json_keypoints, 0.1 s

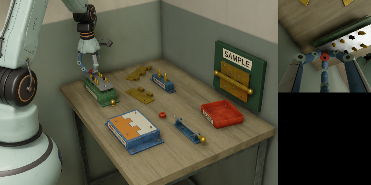R 341 308 88, -1 0 -100, -83 -55 1, 21, tips 0 -18 146, 16 10 146, -16 9 146. Base. Camera -117 -1009 728, 40 78 -49, 87 -49 -6
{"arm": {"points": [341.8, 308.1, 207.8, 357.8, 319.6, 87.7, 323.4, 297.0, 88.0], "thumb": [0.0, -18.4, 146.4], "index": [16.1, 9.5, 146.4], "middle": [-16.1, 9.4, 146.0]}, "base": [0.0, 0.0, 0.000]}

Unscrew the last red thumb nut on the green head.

{"arm": {"points": [341.8, 308.1, 208.7, 351.5, 315.5, 88.6, 329.5, 301.0, 88.8], "thumb": [0.0, -8.2, 141.9], "index": [4.1, 2.1, 139.9], "middle": [-5.1, 1.9, 139.5]}}
